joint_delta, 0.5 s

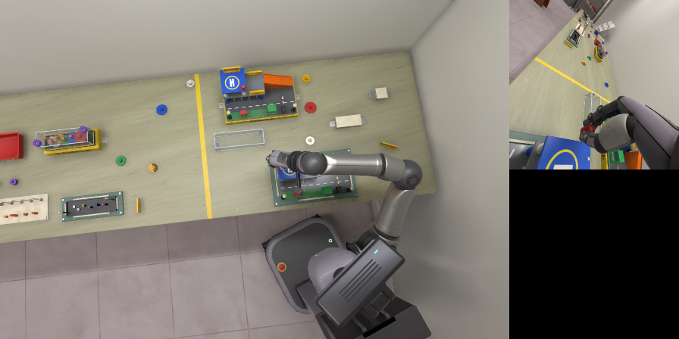R joints 133 37 76 102 -69 -62 26, 472 13 177, 1 1 -100, 77 64 1, 8, tips 13 27 104, 20 46 105, 5 49 105, -8 36 47. Torso joints 550. Base. Camera 325 167 1319, 15 -7 -99, -46 -89 0

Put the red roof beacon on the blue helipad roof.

R531689523648554448397492t501511497i499495499m500494497r500500500 B500500500
